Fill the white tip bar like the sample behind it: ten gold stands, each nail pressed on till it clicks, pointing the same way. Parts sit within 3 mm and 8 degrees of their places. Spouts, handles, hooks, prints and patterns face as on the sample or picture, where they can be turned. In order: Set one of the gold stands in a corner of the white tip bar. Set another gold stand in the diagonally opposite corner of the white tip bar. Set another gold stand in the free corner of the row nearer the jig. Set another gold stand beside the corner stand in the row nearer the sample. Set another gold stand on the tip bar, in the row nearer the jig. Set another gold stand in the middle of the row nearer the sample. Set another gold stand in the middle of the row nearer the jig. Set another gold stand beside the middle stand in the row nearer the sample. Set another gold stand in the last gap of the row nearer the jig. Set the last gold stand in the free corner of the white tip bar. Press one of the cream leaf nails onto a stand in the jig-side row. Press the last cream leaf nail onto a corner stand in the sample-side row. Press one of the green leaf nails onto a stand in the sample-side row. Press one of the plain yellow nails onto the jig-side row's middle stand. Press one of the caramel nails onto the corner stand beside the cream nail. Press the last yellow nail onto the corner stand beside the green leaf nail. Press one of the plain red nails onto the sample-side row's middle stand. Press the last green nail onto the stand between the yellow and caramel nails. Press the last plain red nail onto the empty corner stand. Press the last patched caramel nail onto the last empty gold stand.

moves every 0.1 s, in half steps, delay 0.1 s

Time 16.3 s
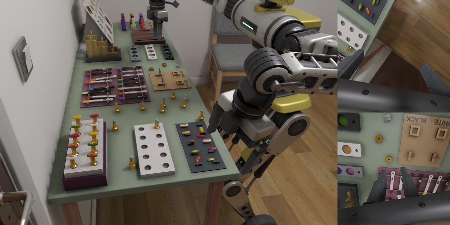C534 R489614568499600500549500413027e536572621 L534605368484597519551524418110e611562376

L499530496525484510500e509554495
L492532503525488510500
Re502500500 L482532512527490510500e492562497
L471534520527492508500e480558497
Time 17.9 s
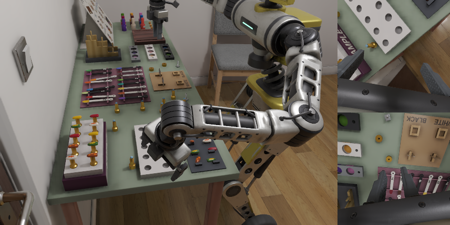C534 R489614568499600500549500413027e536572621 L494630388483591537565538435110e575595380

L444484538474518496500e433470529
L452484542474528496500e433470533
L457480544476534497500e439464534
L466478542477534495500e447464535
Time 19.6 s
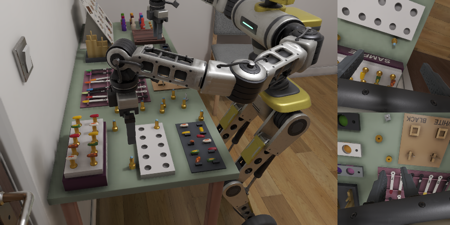C534 R489614568499600500549500413027e537572621 L474620406500600500525500403110e545577397

L502550498498500500460
L502568498500500500460
L500574500500500500466
L500572500
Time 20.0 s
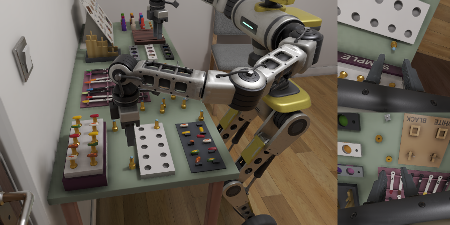C534 R489614568499600500549500413027e537572621 L474633406500600499525500403030e546584397

L500562500
L500546500
L500526500
hold
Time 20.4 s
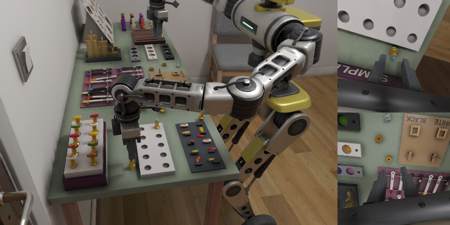C534 R489614568499600500549500413027e537572621 L474644406500600499525499403030e546589398

hold
hold
L500518500e498498500
L500538500e495510503
L498542498
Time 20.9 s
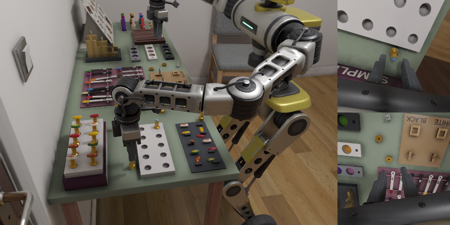C534 R489614568499600500549500413027e536572621 L474646405500600499525499403030e546590398

L498536500
L500520500
L500506500
hold
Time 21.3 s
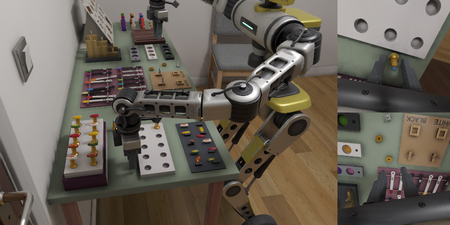C534 R489614568499600500549500413027e536572621 L474652405500600499525500403030e546592399

L500500498500500500470
hold
L500500500
hold
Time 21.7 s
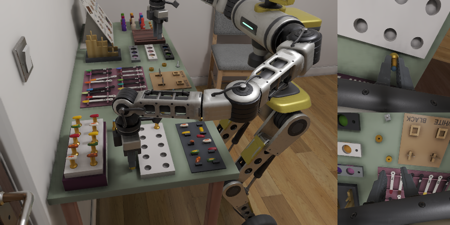C534 R489614568499600500549500413027e536572621 L474652405500600499525500403011e546592399

L500496500
L502474500
L508452497
R500500500 L538454485
L564472475
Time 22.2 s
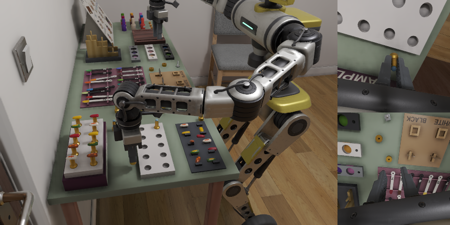C534 R489614568500600500549500413027e536572621 L478645404500600499525499403011e549589394

L558500476
L534516487
L515516496
L504506499500500498500
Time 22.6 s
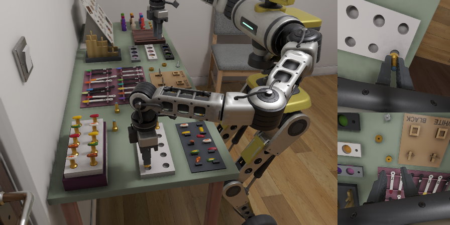C534 R489614568500600500549500413027e536572621 L486646401500600499525499403011e557590388

hold
hold
L500510500
L500518500
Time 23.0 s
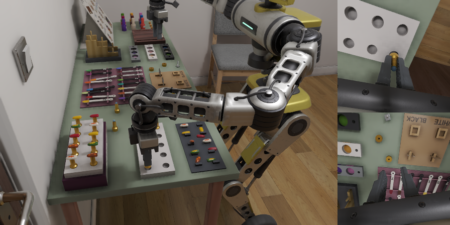C534 R489614568499600500549500413027e536572621 L486647401500600500525499403011e557590388

L500522500
L500518500
L500512500
hold
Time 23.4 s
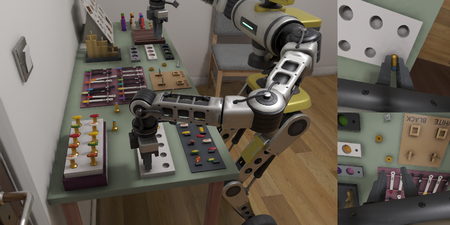C534 R489614568499600500549500413027e536572621 L486650401500600500525499403011e557592389

hold
L500502500500500500516
hold
hold
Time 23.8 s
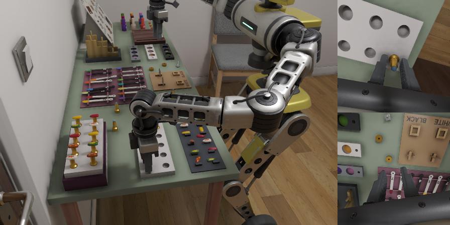C534 R489614568499600500549500413027e536572621 L486651401500600500525499403027e557592389

hold
L500486500e498488498
L500462500e499480496
L498442502e499474496
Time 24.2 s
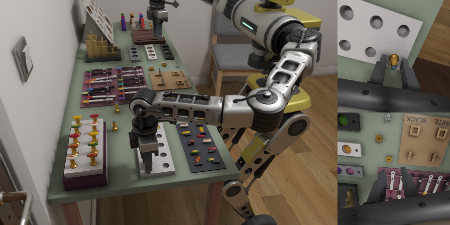C534 R489614568499600500549500413027e536572621 L486647401500600499525499403027e557590388

L495434505
L484446524500500502503
L466468556499500506500
L450488580497500510500
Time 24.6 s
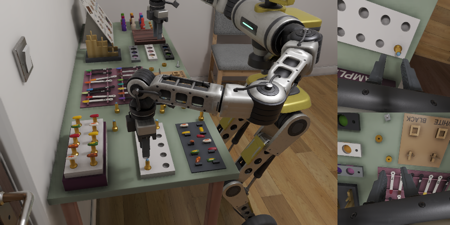C534 R489614568499600500549500413027e536572621 L483636407498600499525500403030e553586390

L441498591496500514500
L438500596496500516500
L438500596497500518500e450498553
L438500596497500518500e451492558
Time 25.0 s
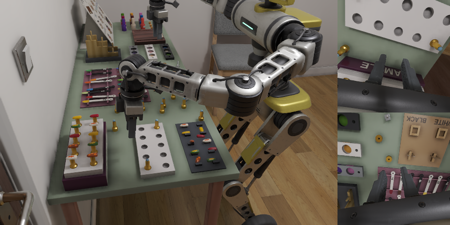C534 R489614568499600500549500413027e536572621 L469636427487599496525500403030e543586401

L438500594495500518500e454498564
L440504592496502516500e455504572
L445510589498500512500e459504577
L458522567499500508500
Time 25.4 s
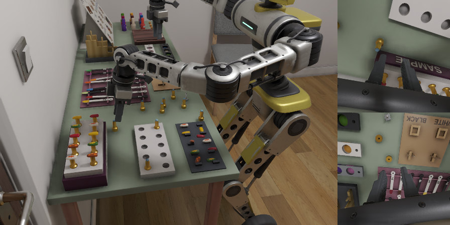C534 R489614568499600500549500413027e536572621 L458636444478597494524500403030e535586412

L479536531
L497536506
hold
hold
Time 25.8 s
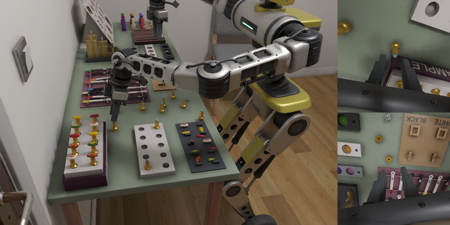C534 R489614568499600500549500413027e536572621 L454643451475597493525500403030e531589421

L500500500
hold
L500510498
L500528500
L500540500
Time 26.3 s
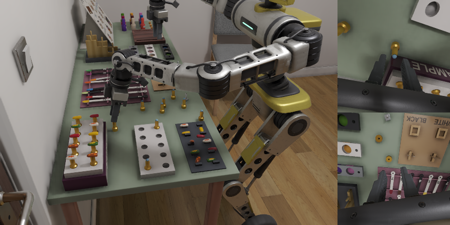C534 R489614568499600500549500413027e536572621 L454643451475597493524500403030e531590421

L500538500
L500528498
hold
hold
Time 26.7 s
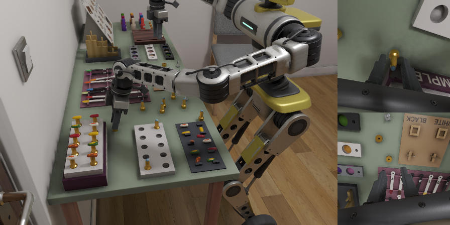C534 R489614568499600500549500413027e536572621 L454652450475597493524500403030e532594422

L500498502500500500470
L500500500
L500500500
hold
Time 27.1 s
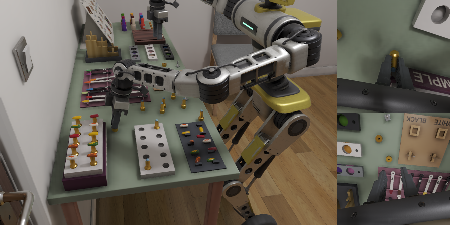C534 R489614568499600500549500413027e536572621 L454651451475597493524500403011e532594422

L500496498
L507474493
L517454482
L538452459e525476435
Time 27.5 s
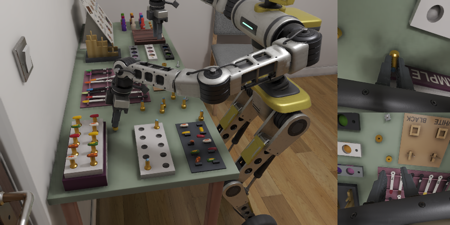C534 R489614568500600500549500413027e536572621 L455648449475597493524500403011e532593421

L560466434
L574484422
L578496418
L578500418
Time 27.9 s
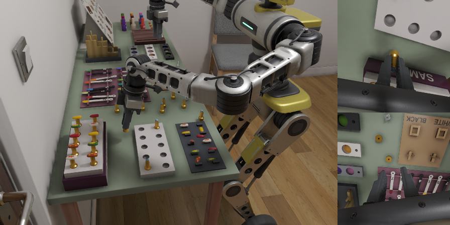C534 R489614568500600500549500413027e536572621 L468642436475597493524500403011e541590404

L579500416
L579500416e585490431
L578502418
L576504422
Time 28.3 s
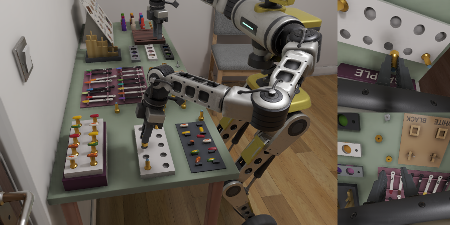C534 R489614568500600500549500413027e536572621 L487642416475597493524500403011e564589384

L569508427
L552514445
L533520464
L514514484
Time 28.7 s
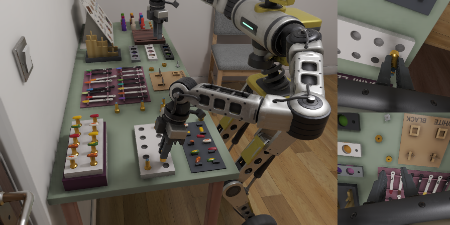C534 R489614568499600500549500413027e536572621 L499644403475597494524500403011e578588378

L503506494
hold
L500500500
L500502500
L502510502
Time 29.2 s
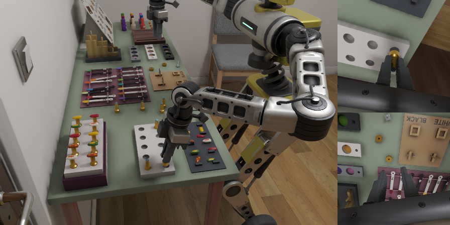C534 R489614568499600500549500413027e536572621 L499645403475597493524500403011e579588377

L504518503
L502520502
L500518500
L500512500
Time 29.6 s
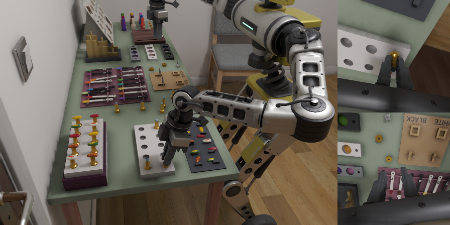C534 R489614568499600500549500413027e536572621 L500649403475597493524500403011e579589378

hold
hold
L500502500500500500516
hold
hold
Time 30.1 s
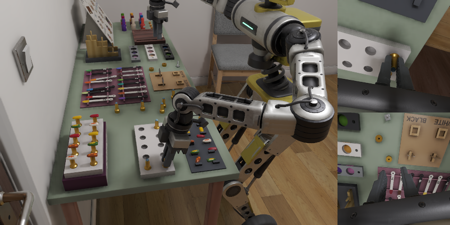C534 R489614568499600500549500413027e536572621 L500650403475597493524500403027e579590378

hold
L500494500
L500474500
L500452502
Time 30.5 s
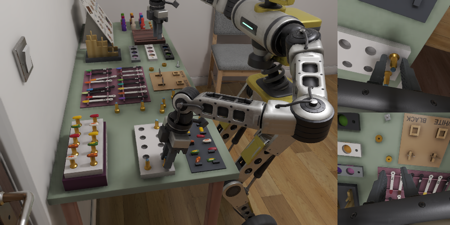C534 R489614568499600500549500413027e536572621 L500649403475597493524500403027e579590378

L500446514
L497450532500498498503e481482503
L497470564501494494500e456488514
L495490594501492492500
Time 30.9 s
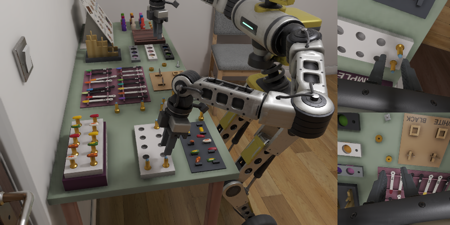C534 R489614568499600500549500413027e536572621 L499638411477597493526500404030e574586378

L495502608503490490500
L496502613504488488500
L496502613504488486500
L496502611506486487500
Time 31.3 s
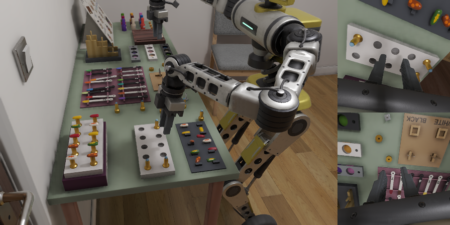C534 R489614568499600500549500413027e536572621 L498638434486599494534499406030e557589388

L496500611506486489500
L496500613506488489500e430502569
L494500612506488489500
L494502610506488489500
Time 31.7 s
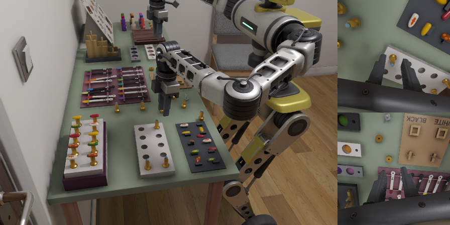C534 R489614568499600500549500413027e536572621 L497638456494600496542499409030e546590398

L497504609505490491500
L496506598505492495500
L497520564
L498534526
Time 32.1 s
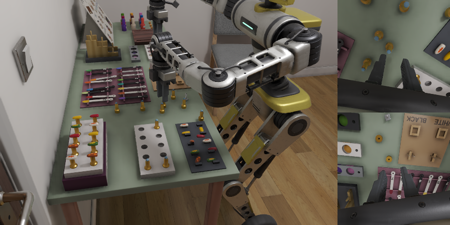C534 R489614568499600500549500413027e536572621 L496639478500600499549499413030e534592415

L499526504
L500510498500500500500
hold
hold
L498518500
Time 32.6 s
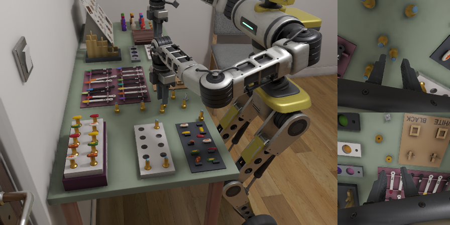C534 R489614568499600500549500413027e536572621 L496644479500600499549499413030e534594418

L498536500
L498542498
L498534498
L500520498
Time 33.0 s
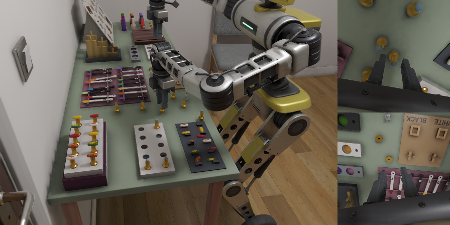C534 R489614568499600500549500413027e536572621 L496651479500600499549499413030e535598418

hold
hold
L500500500500500500470
hold
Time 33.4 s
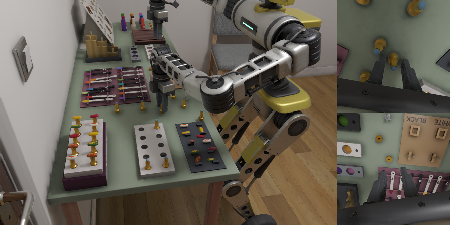C534 R489614568499600500549500413027e536572621 L496652479500600499549500413030e535599418

hold
hold
L500496500
L498472498
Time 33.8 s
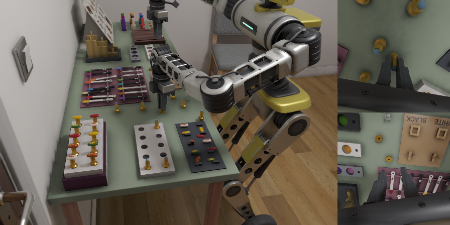C534 R489614568499600500549500413027e536572621 L496652479500600499549499413011e535599418

L497446490e495468489
L495428467e502458472
L490426442e512460457
L484450415e524474447
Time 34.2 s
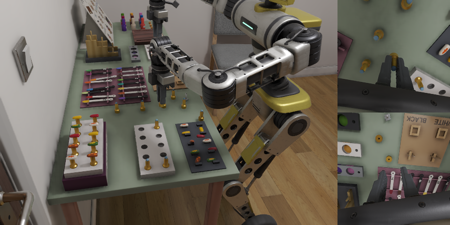C534 R489614568499600500549500413027e536572621 L495640474500600500549500413010e535593415

L480478398e533484442
L479496390e539490441
L479498390
L479500390
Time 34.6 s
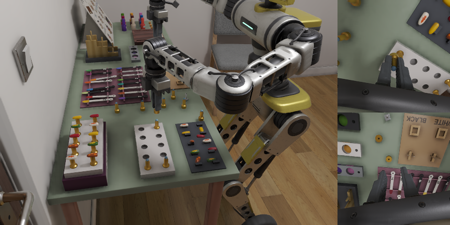C534 R489614568500600500549500413027e536572621 L491636452500600500549500413010e541589403

L481500390
L482502388
L481504390
L482522400
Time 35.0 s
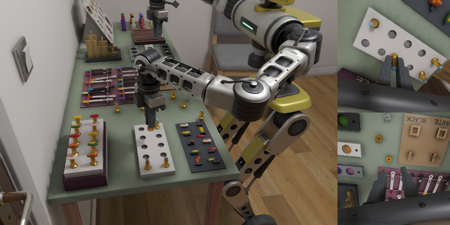C534 R489614568499600500549500413027e536572621 L487636428500600500549500413010e549588394

L484540415
L490548446e507508495
L495544475
L499526494
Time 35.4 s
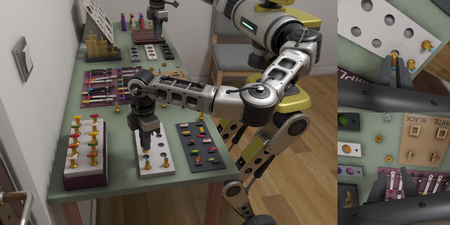C534 R489614568499600500549500413027e536572621 L484645412500600500549500413010e553590391

hold
hold
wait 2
L500508500
L500518500
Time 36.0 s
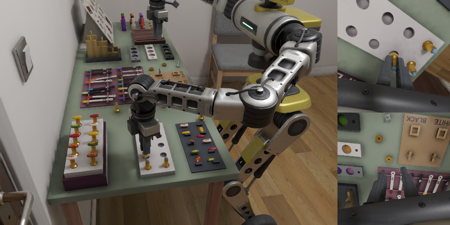C534 R489614568499600500549500413027e536572621 L484646412500600499549500413010e553590391

L500522500
L500520500
L500512500
hold
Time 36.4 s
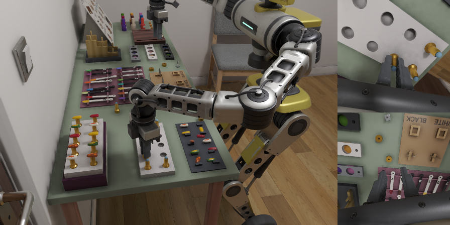C534 R489614568499600500549500413027e536572621 L484650412500600499549500413011e553592392

hold
L500502500500500500516
hold
hold
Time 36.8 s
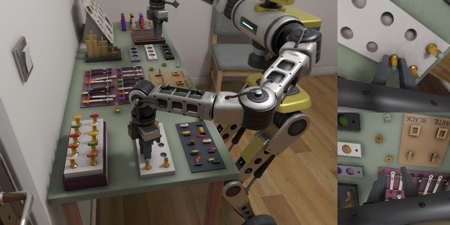C534 R489614568499600500549500413027e536572621 L484650412500600499549500413027e553592392

hold
L500486500
L500464500
L499448506
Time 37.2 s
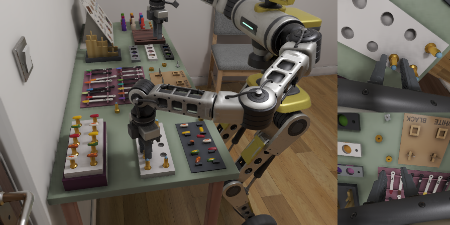C534 R489614568499600500549500413027e536572621 L484647412500600500549500413027e553591391

L498442516
L496454540500500498503
L492476572
L490496596
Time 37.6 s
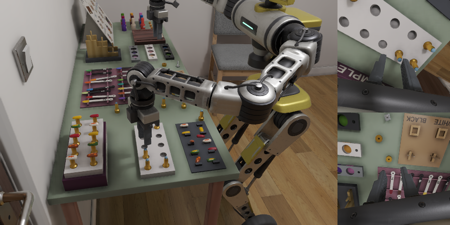C534 R489614568499600500549500413027e536572621 L484638418500600500549500413030e551588392

L489500605e462502541
L489502605e459498547
L489500607
L489500607
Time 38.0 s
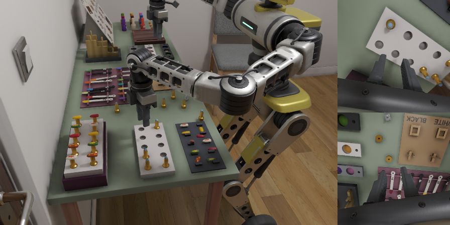C534 R489614568499600500549500413027e536572621 L481638441501600499549499413030e543588401

L489500605
L489502605
L491502606
L491502606e467494578
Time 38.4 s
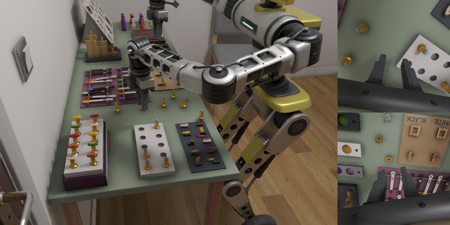C534 R489614568499600500549500413027e536572621 L479638464501600499549499413030e534589415

L490504602
L491512577
L497528538
L499530510
